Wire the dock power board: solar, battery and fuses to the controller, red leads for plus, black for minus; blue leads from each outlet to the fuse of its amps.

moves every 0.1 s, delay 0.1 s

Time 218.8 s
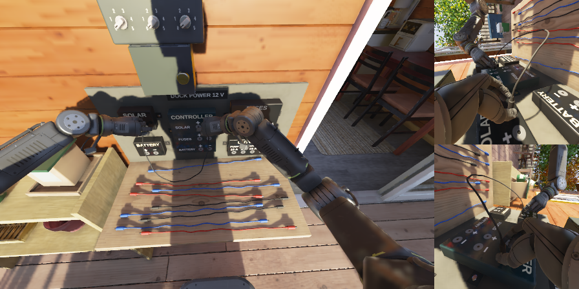C546 R494602367485562577402501480020t513522605i517557606m504551596r492533555l482533550e574602294 L432599363506562578400499508024t513478605i518444605m503440605r492466554l481466548e381572263

R500505490524508504500m500502503 L503505490524493499500
R500505490524508504500m500502503 L503505491524493499500
R500504490523507503500m500503503 L503505491522493500500
R500504491520506503500m500503503 L502504492520494500500
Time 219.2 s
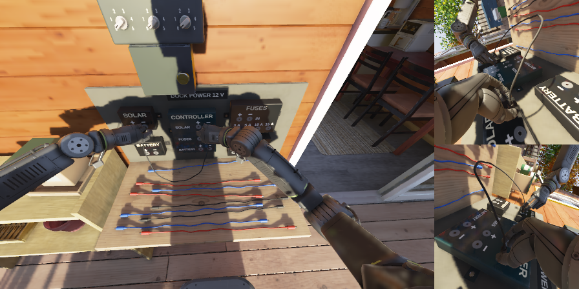C546 R494603365490541591401501489021t513522605i517557606m504554600r492533555l482533550e575610286 L432601361500541591400499500024t513478605i518444605m503440605r492466554l481466548e378574255

R500503494514505502500m500503503 L502503494514496500500
Rm500503503
Rm500503502
hold
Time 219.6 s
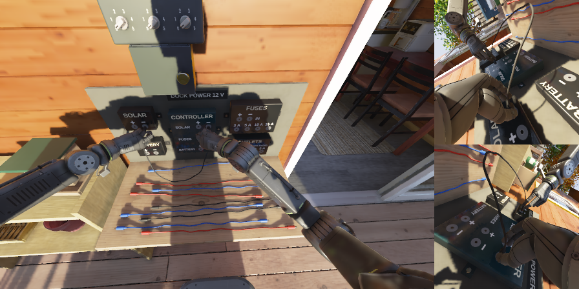C546 R494604363495525597400500494023t513522605i517557606m504558604r492533555l482533550e573616279 L432601359495525597400500495024t513478605i518444605m503440605r492466554l481466548e378576252

Rm500501501
hold
Lt501494500i500506500m500506500
Lt501487499m499506501
Li500506500m499506501
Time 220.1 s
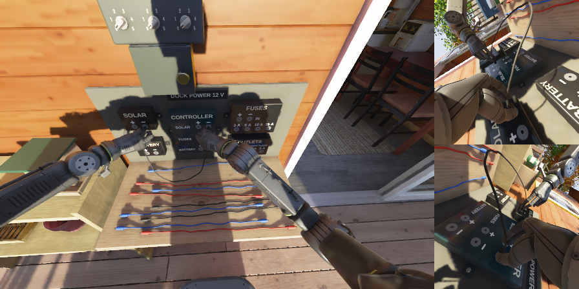C546 R494604363495524597400500495024t513522605i517557606m504560605r492533555l482533550e572617278 L432601359495524597400500495018t513475605i518446605m503443605r492466554l481466548e378576251

Li500506500m500507500
Li500506500m501508499
Lt500499500i500504500m501508498
Lm500507498
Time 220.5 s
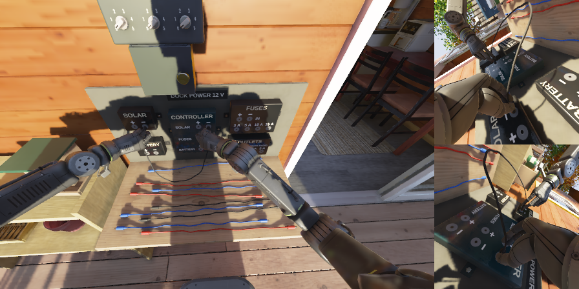C546 R494604363495524597400500495024t513522605i517557606m504560605r492533555l482533550e572617278 L432601359495524597400500495002t514466604i518452606m503450605r492466554l481466548e378576251

Lt499497500i499503499m500509497
R501499499 Lt499495499i499504498
Lt499493498
Lt499491497
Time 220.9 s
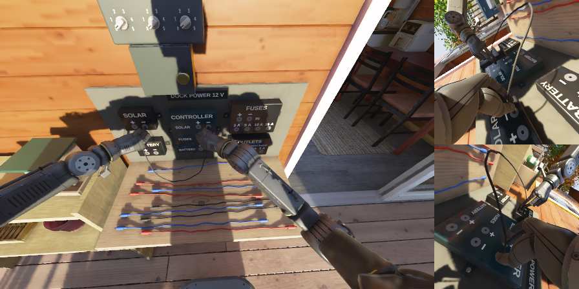C546 R494604363495524597400500495024t513522605i517557606m504560605r492533555l482533550e572617278 L432601359495524597400500495000t513468605i517455605m503456605r492466554l481466548e378576251

Lt499489496i500502499
hold
hold
Rt501513499i501494500m499494501
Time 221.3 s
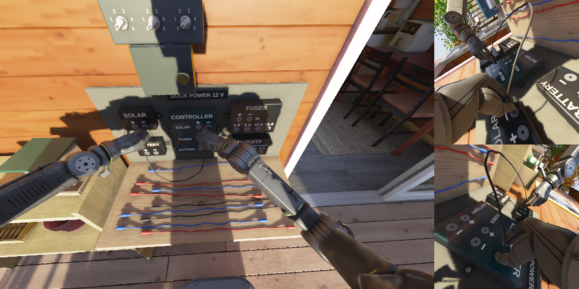C546 R494604363495524597400500495024t513522605i517557606m504560605r492533555l482533550e572617278 L433601359495524597400500495000t513467605i517454605m503455605r492466554l481466548e378576251

hold
Ri500494500m500493500
Ri500494500m500492499
Ri500494500m501491498
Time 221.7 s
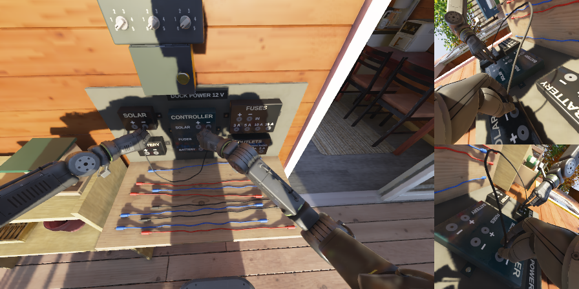C546 R494604363495524597400500495006t514534604i518550606m503553606r492533555l482533550e572617278 L433601359495524597400500495000t513467605i517454605m503455605r492466554l481466548e378576251

Rm501492498
Rt499502500m501492497
Rt498503499i499499499m500490496
Rt498505498i499501499
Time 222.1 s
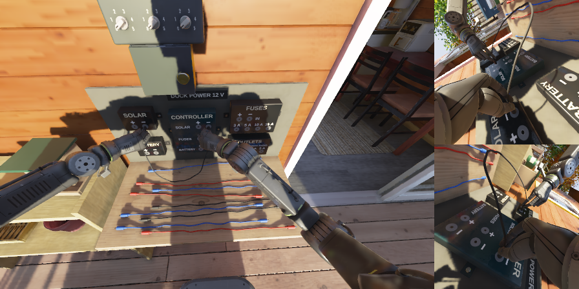C546 R494604363495524597400500495002t514532605i518546606m504548606r492533555l482533550e572617278 L433601359495524597400500495000t513466605i517454605m503455605r492466554l481466548e378576252

Rt498507498
Rt499510497i500501500
Rt499512496
hold
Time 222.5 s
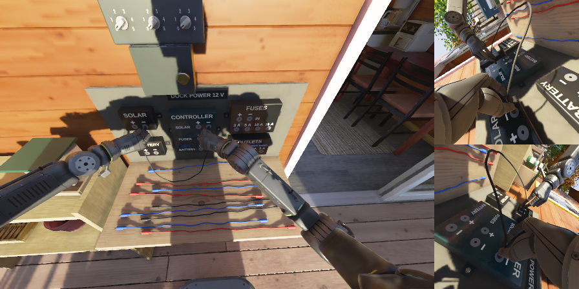C546 R494604363495524597400500495002t513533605i517547605m502547606r492533555l482533550e572617278 L433601359495524597400500495000t513466605i517454605m503455605r492466554l481466548e378576252

hold
hold
hold
R502499502 L501499503
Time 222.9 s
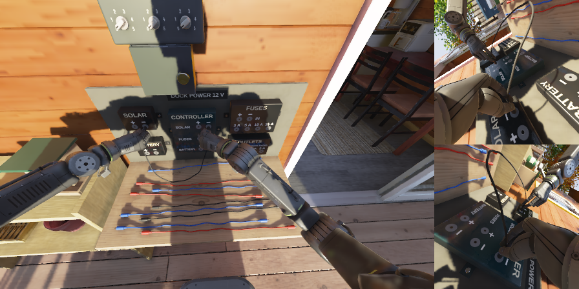C546 R494604363495524597400500495001t513534604i517547605m502548606r492533555l482533550e573617278 L433601359495524597400500495000t513466605i517454605m503455605r492466554l481466548e378576252

R502499504 L501499506
R502498506 L500498508
R502498508 L500497509t498498499i500500501e503501508
R502499511 L499498512t498497498i500501500
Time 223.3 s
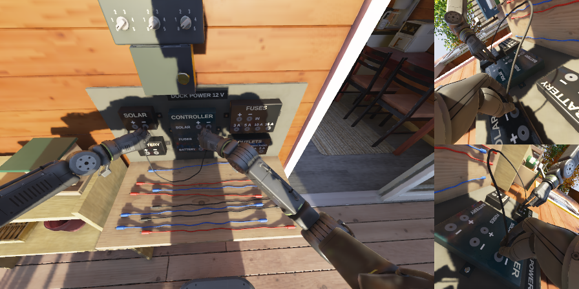C545 R494604364495524597400500495000t513535604i517547605m502549606r492533555l482533550e573617279 L433601360495524597400500495000t513466604i517455605m503455604r492466554l481466548e378577253

R502501514t497499500i500498500 L499499515t498495497i501501500m500504499
R502502516t496497501i500496500 L500501517t499492497m500502500
R502502516t495496501i500494499 L501501517t499491497
R502502515t494497500i500494498 L501501516t498491498i499503499
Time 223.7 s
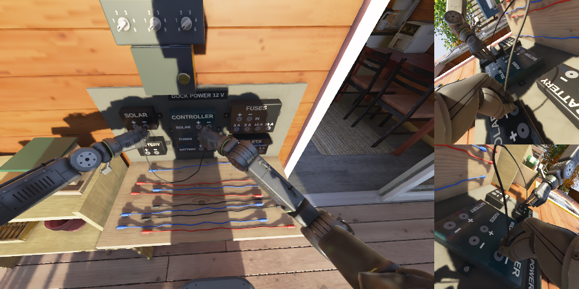C545 R494603367495524597400500494000t515534604i518546606m502547606r492533555l482533550e573616282 L433601363495524597400500495000t513465603i519453606m504463600r492466554l481466548e379578256

Rt493499499i500495498
Rt493504498i500498499 Lt495504502i498505498
Lt494508503
R502503511 Lt493512503
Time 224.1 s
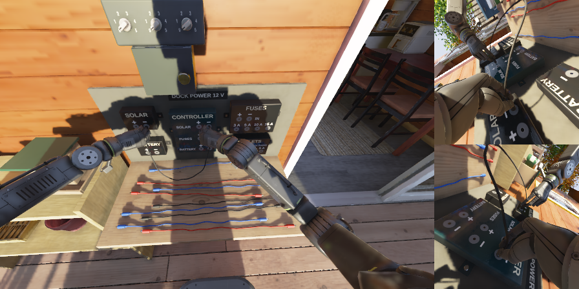C545 R494603368495523597400500495001t514530605i518542604m503545605r492533555l482533550e572615284 L432601365495524597400500495000t514463603i519449607m503461601r492466554l481466548e380579258

Lt493509502
Lt496501499i499504499m500498501
Ri499505501 Lt501494498i500501500m500501500
R502503511500500500500i498508502 Lt503492498i500501500
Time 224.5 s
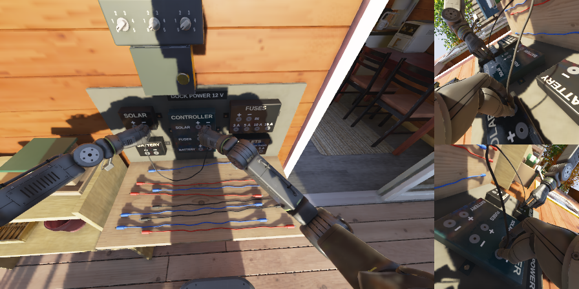C545 R493603367495524597400500495001t514531604i518543605m502546605r492533555l482533550e572615282 L432601366495524597400500495003t507472606i518451606m504462601r492466554l481466548e380580258

Ri498509502 Lm500501499
Ri498509502 Li500503499m500499501
Ri500505501 Lt503492498i499504499
Ri501497500 Lt505488495
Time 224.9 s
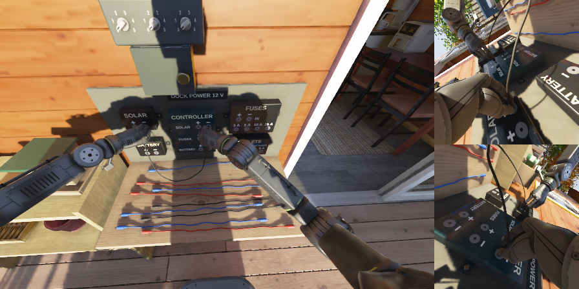C545 R493603367494523597400500494005t514532604i516552607m502547605r492533555l482533550e572615282 L432601366495524597400500495002t508470605i518449607m503462601r492466554l481466548e380580258

Lt506486494i499504499
Lt506484493
Lt507481491
Lt508480491i499505499
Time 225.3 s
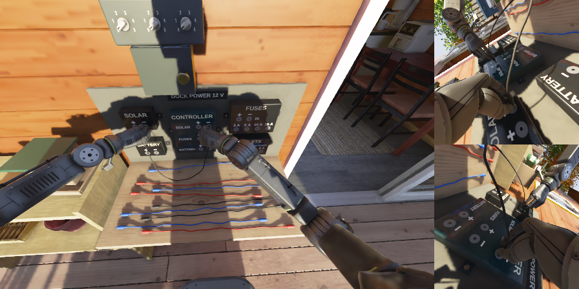C545 R494603367495523597400500495004t514532604i517549607m502547605r492533555l482533550e572615282 L432601366495524597400500495001t510467604i518448607m503461602r492466554l481466548e380580258

hold
hold
hold
hold
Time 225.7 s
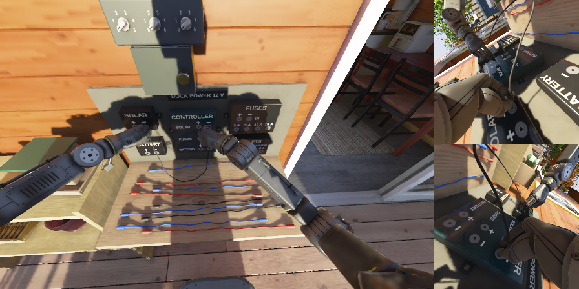C545 R494603367495523597400500495004t514532604i517549607m502547605r492533555l482533550e572615282 L432601366495524597400500495000t515460601i518442608m503460603r492466554l481466548e380580257

hold
hold
Lt497509504i499511498
Lt496510505i499509499
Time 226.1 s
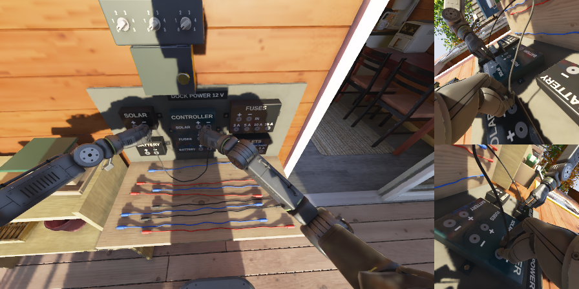C545 R494603367495523597400500495004t514532604i517549607m502547605r492533555l482533550e572615282 L432601366495524597400500495000t516459601i518441608m503461602r492466554l481466548e380580257

R501503509 L501501502t496511504i499507499
R501502506 L501501499
R501502502 L502501495t500499500
R501502500 L502501493t502496499
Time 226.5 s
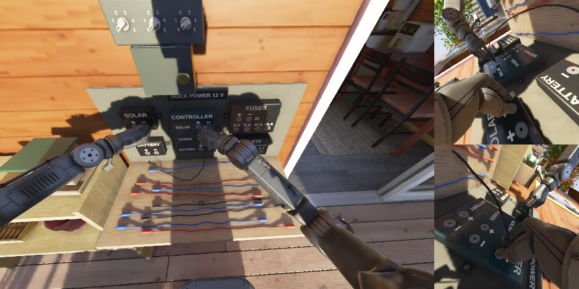C545 R494603367495523597400500495004t514532604i517549607m502547605r492533555l482533550e572615282 L432601366495524597400500495003t512470606i516449607m503461602r492466554l481466548e380580257

R500502499 L502500494
Lt501497499
Rt496504499i501497499
R501500501t496505499
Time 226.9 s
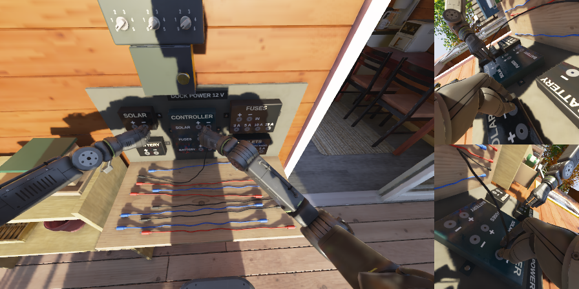C546 R494603366495524597400500495004t512531604i517549607m502547606r492533555l482533550e572616280 L433601363495524597400500495000t514466605i516448607m503461602r492466554l481466548e379578255

hold
R501500499t497506498
hold
hold
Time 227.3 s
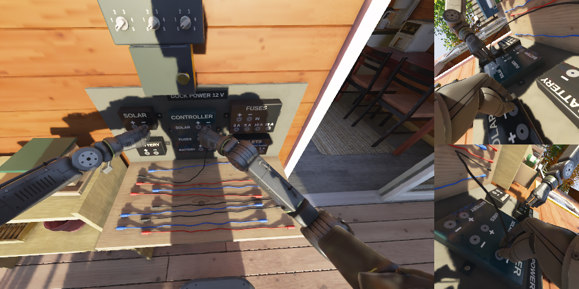C546 R494603365495524597400500495002t512532605i518546606m502547606r492533555l482533550e572616280 L433601363495524597400500495000t514466605i516448607m503461602r492466554l481466548e379577254

hold
hold
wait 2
Le502507499
Rt498504499m501497498 Lt499504500i498503499m501506490r500500501l501501503e503512497
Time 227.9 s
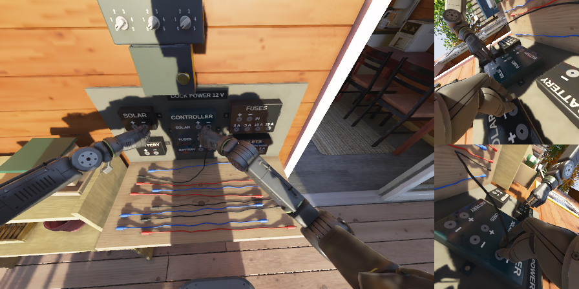C546 R494603365495524597400500495002t512532604i518546606m502547606r492533555l482533550e572616280 L433601363495524597400500495000t514466605i516448607m503461602r492466554l481466548e379578254

R501499500t499501500m500498499 L502498497498497500500t499509500i497498498m502507468e503513496
R501498499499501501500t500499500i500501500m500499500 L504495494497494498500t499511500i497495498m501502464l500500501e503514494
R501493495496504503500t500499500i500502500m500499500 L506489487496488496500l501500500e507525488
R502488489493507506500t499498500i500503500 L504485479495483495500i499496500e511537480
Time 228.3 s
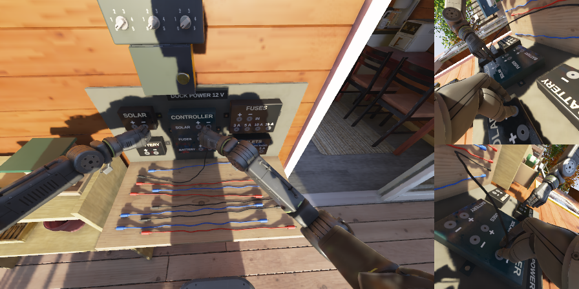C546 R494603365495524597400499495004t513531605i518546606m502548606r492533555l482533550e572616280 L433600362493526596400500492006t513475605i514446605m505467568r492466555l482467550e380580253

R508486477489511509500t499497500i500503500 L499490470494479494500m500499498e515545472
R516489466487514511500t500494500i499506500m502490488 L492500464494476493500e518547466
R530502464485516513500t501493500i498508500m503486472 L486515464493475493500m500499499e521547464
R542516467484517513500i497506500m503490467 L483529469493475493500
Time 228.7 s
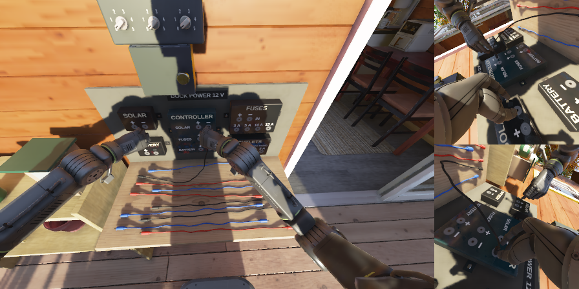C546 R497601357504536593401489508007t512525605i517553606m504537592r492533555l482533550e568621273 L433600352474535590405506470011t513478605i513444605m505464564r492466555l483467550e384595243

R552529475483518513500i496503500m501498475 L482539476493476494500
R557537481483518513500i497501500m500502486 L483546482493477494500m500500499
R559543486483518513500m500501495 L483549489492477494500
R558546490484517513500m500501495 L484552496492477493500
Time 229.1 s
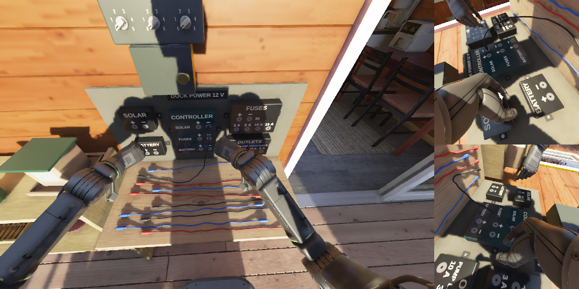C546 R511609351512551585406480526011t513522605i513556606m505535567r492533555l482533550e570625263 L427610346458542580414509450012t513478605i513444605m505464563r492466555l483467550e391605236

R556549494484517513500m500501497e513506460 L485552503492477493500
R554552498483517513500m500501497e508504465 L487553508492477493500
R552554502483518513500 L488553513492478494500
R550555504483518513500 L489552515492478494500
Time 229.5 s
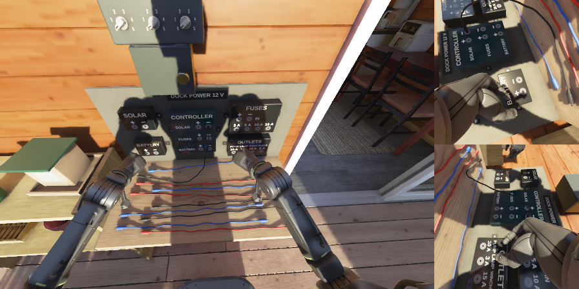C546 R530627349518569570417473548012t513522605i513556606m505536563r492533555l482533550e576628248 L420629347442553562432510428012t513478605i513444605m505464563r492466555l483467550e407620234

R549556505484518513500 L490551517492478494500
R547555506484517513500 L491550517492478493500
R543552506483517513500 L492545517492479493500
R539546506483517513500 L494541516492479493500
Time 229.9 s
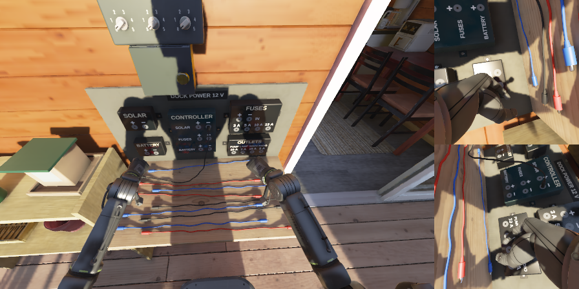C546 R542642350519581556429472565012t513522605i513556606m505536563r492533555l482533550e576628244 L416643350435561545449508415012t513478605i513444605m505464563r492466555l483467550e418625238

R532538505483517513500 L496533514492479493500e536506531
R526530504484517513500 L497526512492479494500e531503532
R518521503486515511500 L499517509493482494500e522500528
R511513502489512509500 L499510506495485495500e514498523
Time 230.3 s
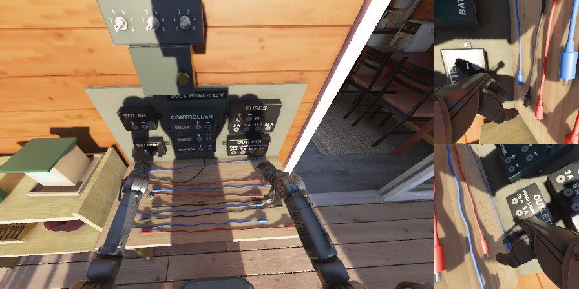C546 R552654351515592537446476581012t513522605i513556606m505536563r492533555l482533550e575628245 L414653354432569524469503405012t513478605i513444605m505464563r492466555l483467550e429628246

R506506501 Le507498515
R502502500496504503500
L500500500499498500500
hold
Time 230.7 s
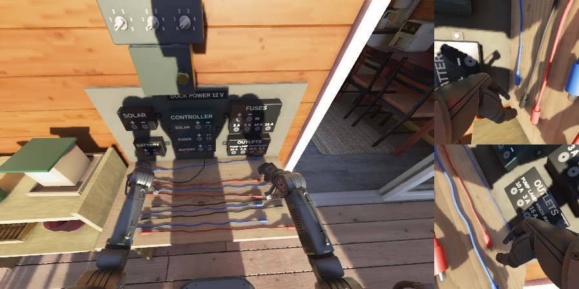C546 R554657351511595529454479586012t513522605i513556606m505536563r492533555l482533550e573629247 L414655354432572515479500402012t513478605i513444605m505464563r492466555l483467550e433627251

hold
L501499500500500500500
Rt506506500i503505500
Rt512519495i504510501
Rt511527488i503513501
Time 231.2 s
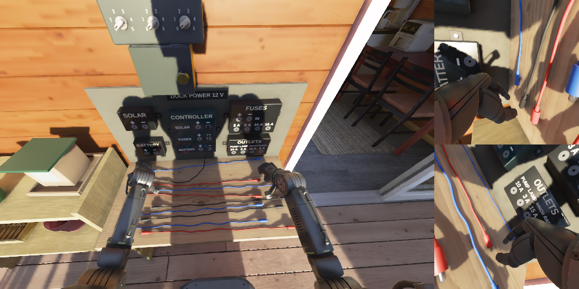C546 R554657351511595528455480587010t516525605i515559606m505536563r492533555l482533550e572629247 L414655355432572514480500402012t513478605i513444605m505464563r492466555l483467550e433627252

Rt509526486i502513501
Rt505524482i500511500
Rt503519482i500509500
Rt501516483i500507499
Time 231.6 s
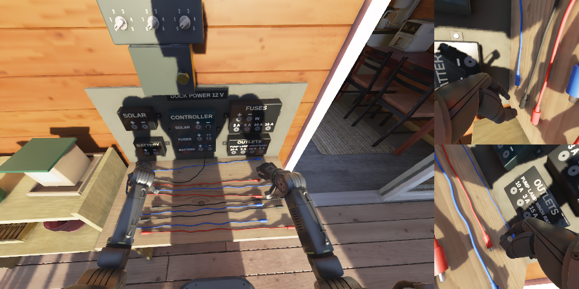C546 R554657351511595528455480587000t527554591i517573607m505536563r492533555l482533550e572629247 L414655355432572514480500402012t513478605i513444605m505464563r492466555l483467550e433627252

Rt500509490i500506499
Rt500505494i500506499
Rt502502497i501503500
Rt502501498i501503500
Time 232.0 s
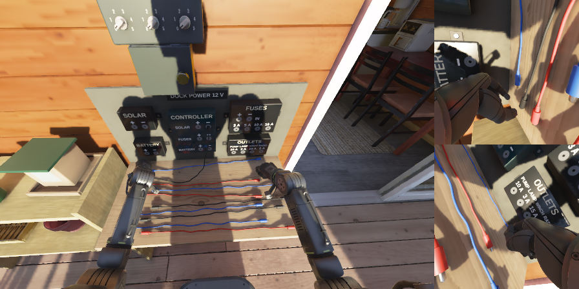C546 R554657351511595528455480587000t528569575i517584606m505536563r492533555l483533550e572629247 L414655355432572514480500402012t513478605i513444605m505464563r492466555l483467550e433627252

Ri501504499
Rt501501498i500503499
hold
hold
Rt501500499 L500506499e493498500
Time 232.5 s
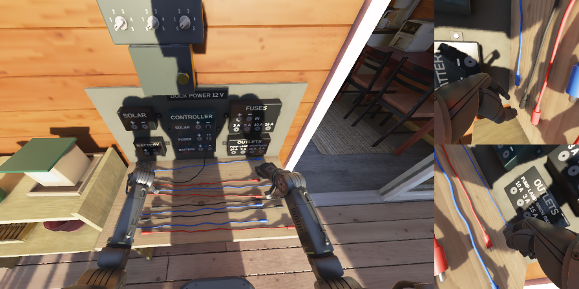C546 R554657351511595528455480587000t531570573i518588605m505536563r492533555l483533550e572629247 L414655355432572514480500402012t513478605i513444605m505464563r492466555l483467550e433627252

L499513499e489497500
L499517499e489497500
L499517499
L500515499
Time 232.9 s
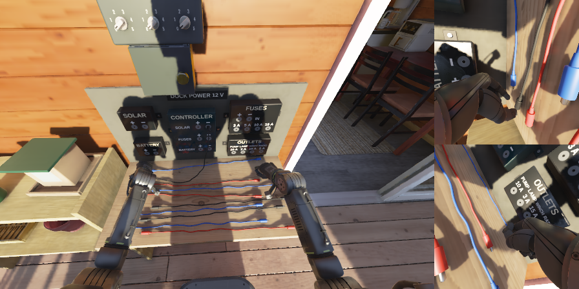C546 R554657351511595528455480587000t532570572i518588605m505536563r492533555l483533550e572629247 L414659355432572514480500402012t513478605i513444605m505464563r492466555l483467550e431627252

L500513499
hold
hold
hold
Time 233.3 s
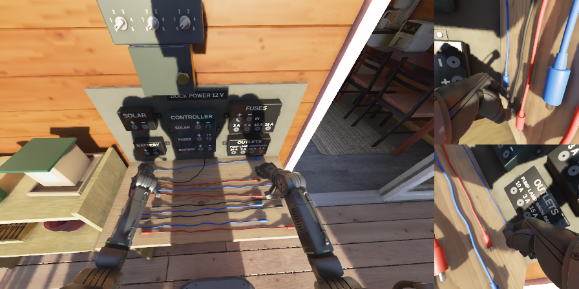C546 R554657351511595528455480587000t532570572i518588605m505536563r492533555l483533550e572629247 L414663355432572514480500402012t513478605i513444605m505464563r492466555l483467550e431627252

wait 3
L499500500
hold
Li499499500
L499500500
hold
hold
L499500500t501495500i501505500
hold
L498501500t501495500i501505500
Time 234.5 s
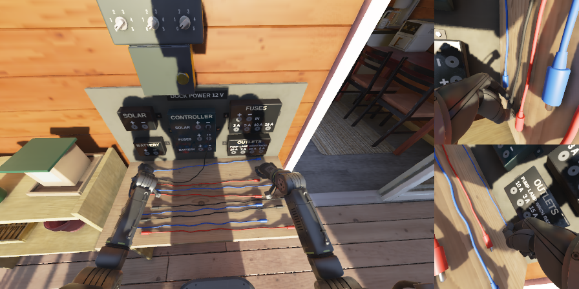C546 R554657352511595528455480587000t532570572i518588605m505536563r492533555l483533550e572629247 L413663355432572514480500402011t512477605i512444605m505464563r492466555l483467550e431627252

L499501499t500495500i500506500
Lt500495500i500506500
Lt500495500i501507500
Lt501496499i501506498
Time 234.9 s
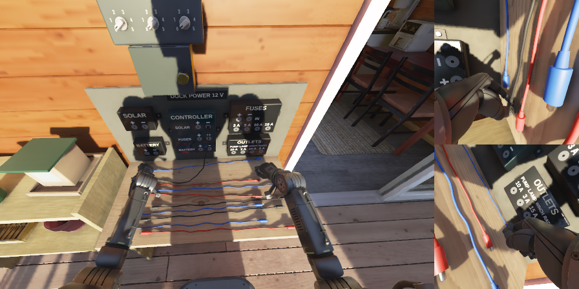C546 R554657352511595528455480587000t532570572i518588605m505536563r492533555l483533550e572629247 L413663355432572514480500402003t512472605i513448606m505464562r492466555l483467550e430627252

Lt501489496i502514495m500500498r500500498l500500499
Lt502482492i504521491m500500497l500500498
Lt502479491i504523490r500500497
Lm500500497l500500498
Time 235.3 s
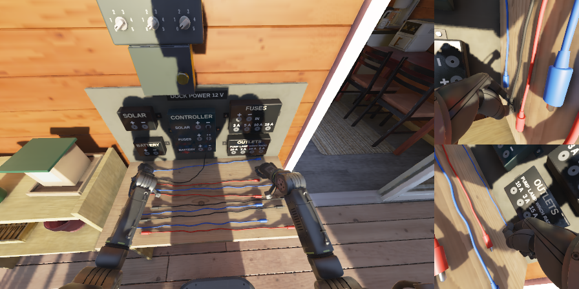C546 R554657352511595528455480587000t532570572i518588605m505536563r492533555l483533550e572629247 L413663355432572514480500402000t513470604i513450606m505464560r492466554l482467548e430627252

Lr500500498l500500498
Lm500500497r500500498
R500500500 Lt503481492i504524489r500500498l500500498
R500502505501499502500 L500501497500502499500
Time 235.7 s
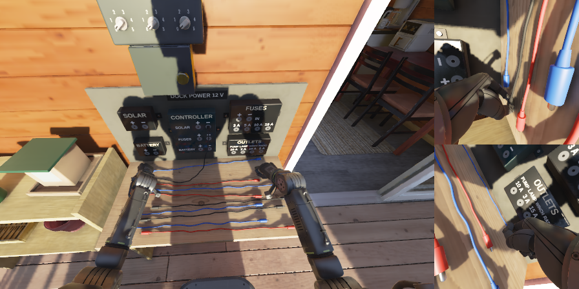C546 R554657352511595528455480587000t532570572i518588605m505536563r492533555l483533550e572629247 L413662355432572515480501402000t512469604i514450606m505463558r492466552l482467546e430627252

R500505512502499505500 L501498495500506499500m500500497r500500498l500499498
R500509522504498508500 L504492491500511500500
R499512529505497512500 L507485487500515500500
R499514535506496514500 L511477483500517500500t502486495i503517493m500499498r500499498l500499499
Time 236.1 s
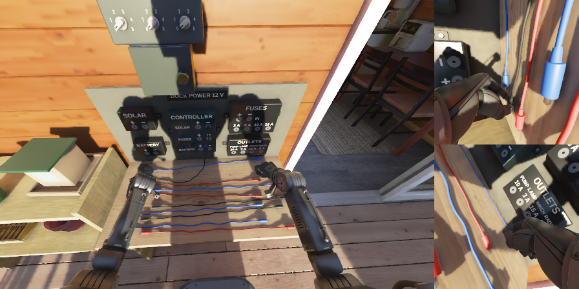C546 R554658354508595530454477586000t532570572i518588605m505536563r492533555l483533550e573628249 L414662354433572517475501403000t512469604i513450606m505463555r492466549l482466544e429627250

R499515537507496515500 L513470480500519500500t502488496i503515494
R499516537507497515500e505488535 L515464480500519500500t502486495i503517493l500499499
R500515535506497514500e503487535 L515460481500520500500t502483494i503519493r500499499
R501514527505498511500 L516457483499520500500t502481492i503520491
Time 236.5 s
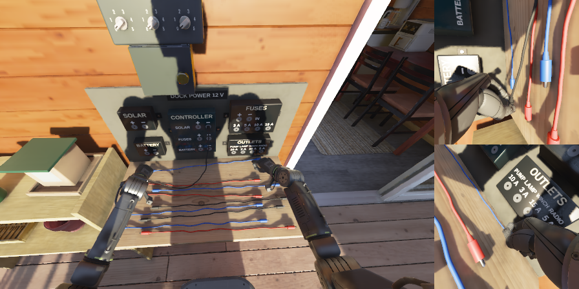C546 R553663366492593535455465582000t532570572i518588605m505536563r492533555l483533550e576625258 L417654350437572530458501409002t513471604i513451606m505462553r492465548l482465543e420625243

R502511519504499508500 L515456485499520500500t502479491i504522490
R502508509 L515455488499519500500r499499500
R501505502501500501500 L515454490500519500500
R500501494499501498500 L514453492500519500500t504479492
